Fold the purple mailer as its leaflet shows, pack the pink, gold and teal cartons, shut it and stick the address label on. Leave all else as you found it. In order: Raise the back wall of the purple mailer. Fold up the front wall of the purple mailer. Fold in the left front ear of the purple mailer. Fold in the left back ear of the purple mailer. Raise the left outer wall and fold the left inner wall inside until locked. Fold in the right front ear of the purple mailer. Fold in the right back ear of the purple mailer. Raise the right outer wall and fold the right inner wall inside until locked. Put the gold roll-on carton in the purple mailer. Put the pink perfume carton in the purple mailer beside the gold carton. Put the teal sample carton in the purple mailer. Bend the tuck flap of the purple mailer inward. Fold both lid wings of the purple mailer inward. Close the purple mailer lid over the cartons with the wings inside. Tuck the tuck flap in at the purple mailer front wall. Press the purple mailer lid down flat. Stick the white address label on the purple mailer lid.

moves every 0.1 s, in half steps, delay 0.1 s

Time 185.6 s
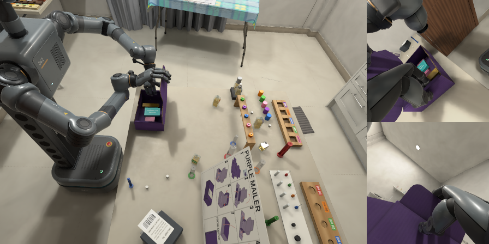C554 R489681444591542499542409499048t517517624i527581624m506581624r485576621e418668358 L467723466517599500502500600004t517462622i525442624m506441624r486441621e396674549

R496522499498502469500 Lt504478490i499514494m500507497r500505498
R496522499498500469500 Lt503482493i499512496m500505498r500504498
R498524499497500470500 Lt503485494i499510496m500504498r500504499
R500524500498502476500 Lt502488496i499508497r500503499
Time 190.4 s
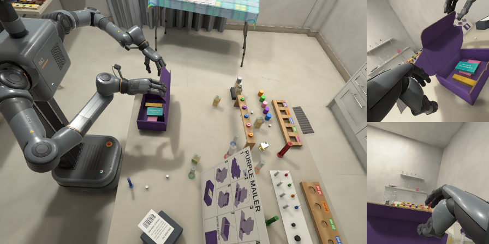C554 R483673418564569535577446466054t517511623i527582625m506582624r484582621e398661329 L472703487510596474409519536051t517487624i527420625m506419625r484419621e374668562

R517532423546502519500e429484455 L518490516461450499500t500501500i500499500m500499500r500499500
R519538422545502516500e433490465 L520492517458452499500
R519542422546504512500i500501500m500501500r500501500e436500472 L524492518454456498500t500502500i500499500m500499500r500499500
R517548423544504511500 L527492518452458497500t500501500
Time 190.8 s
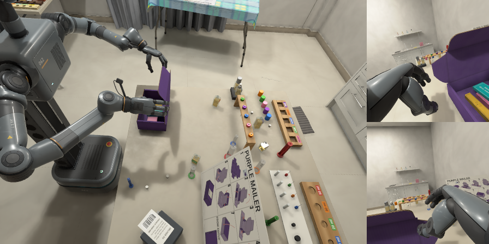C554 R487680402555561557582471451055t517511623i527582625m506582624r484582621e383658319 L476700490523585452403523494052t517487624i527419625m506419625r484418621e365681558

R515550429542504507500e443544493 L531492518451462496500t500502500i500499500m500499500r500499500
R516554432541504505500e442578507 L537492517446466495500i500499500r500499500
R514552448536504505500e453590520 L541492515445470497500
R513542472529502501500e469586529 L543492512445472497500
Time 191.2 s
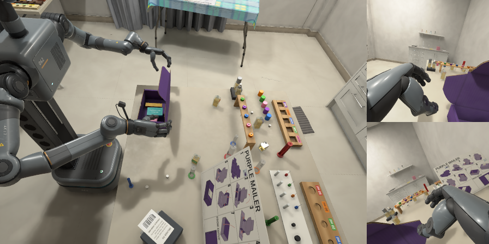C554 R490690387554543572582493443055t517511623i527583625m506583624r484583621e370667318 L484697493541561432410516460055t516489624i527418625m506418625r484418621e360697546

R513528512520502500500 L542492497452478497500i500499500m500499500r500499500
R512514551 L535496469461486499500
R509504572503502500500 L527496440477490498500
R507500575500504500500i500499500m500499500r500499500 L518498416491494498500t500499500i500501500m500501500r500501500
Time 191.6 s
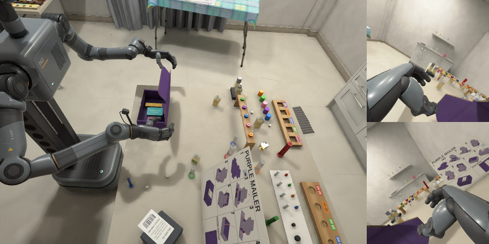C554 R492695392555534576581500442055t517511623i527583625m506583624r484583621e368682324 L493694490551536422416501445056t516489624i527417625m506417625r484417621e363708531

R507498565500506500500 L510500410498496499500m500501500
R507498555500506500500e532522531 L505500419500494500500
R505500541500504500500e525514524 L504500441500494500500e512512444
R504500528500504500500t500501500e515512516 L503500462500494500500e509506472
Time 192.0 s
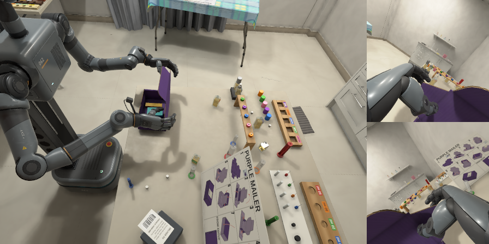C554 R494695404558534574579500439055t517511623i527582625m506582624r484583621e375689331 L495694474554534423419500442054t516489624i527418625m506418625r484418621e367714514

R501500516500506500500t500503500i500498500r500498500 L500500480500494500500t500497500i500502500m500501500r500502500e504504485
R497498508500510500500t500513499i500493499m500497499r501494500 L496500492500490500500t501488499i499507500m500504500r501506500e496504485
R492500504500516500500t500505500i500495500m500495500r500495500 L492500497500484500500t500495500i500505500m500505500r500505500e490504477
R488500503500522500500t500503500i500496500r500496500 L490500497500478500500t500498500i500501500m500501500r500505500e486506472
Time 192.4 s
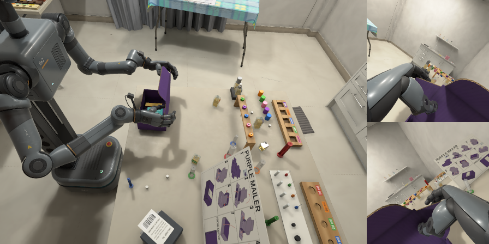C554 R494695408561534571576500435050t517515623i527580625m506582624r484581621e378691335 L495694468559535427422500437049t517486624i527420625m506419625r484420621e368715508

R488500503500526500500t500502501i500496501m500496501r500495500 L488500496500476500500t501490498i499507499m500505499r500505500e485506469
R489500504500526500500i500496500m500496500 L488500496500474500500t500499500i500503500m500503500r500503500e489506472
R491498506500524500500t500503500i500495500m500495500r500495500 L489498494501474498500t500497500i500505500m500505500r500500499e494504478
R490498507500524500500t500501500i499495500m500495500r500499500 L489500492501476498500t499499501i500504500m500505500r500499500e498502486
